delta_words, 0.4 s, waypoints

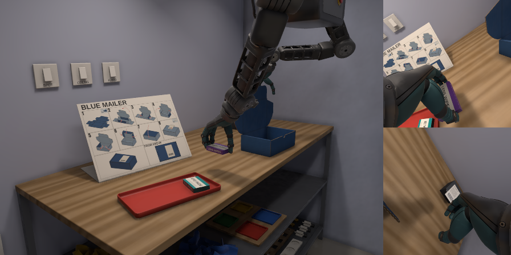R 416 190 1594, 48 87 9, -75 34 57, 42, tips 15 18 124, 21 75 126, 4 75 125, -12 76 122. L 97 308 1013, 4 100 8, 68 3 -73, 75, tips 15 -1 124, 21 -91 125, 4 -91 125, -12 -91 121. Base. Camera 1194, -1 23 97, 100 2 0

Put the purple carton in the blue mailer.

R right 0 open 1t500499500i501500500m500500500r500500500 L right 124 up 16 away 118 ccw 3 close 15t499487500i500507500m500503500r500503500
